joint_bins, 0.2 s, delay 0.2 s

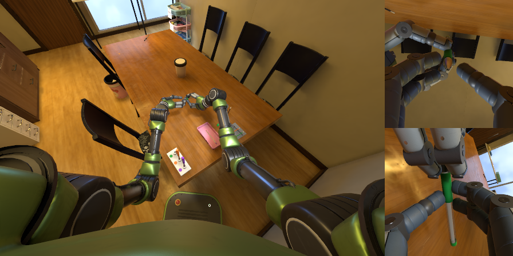R joints -14 33 73 33 -87 -25, 731 92 122, 55 79 -29, 46 1 89, 5, tips 0 -12 145, 12 10 147, -12 9 146. L joints -1 8 104 -1 -37 -102, 705 126 140, 70 -63 -34, 67 74 -1, 18, tips 0 18 145, 12 -17 147, -12 -17 146. Torso joints 519. Base. Camera 104 7 741, 54 5 -84, 9 -100 0

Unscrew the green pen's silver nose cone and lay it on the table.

128 128 128 128 128 128 0 128 128 128 128 128 128 128 128 128 129 128 127 131 129 126 19 128 126 128 128 130 128 128 130 128 128 128 128 128
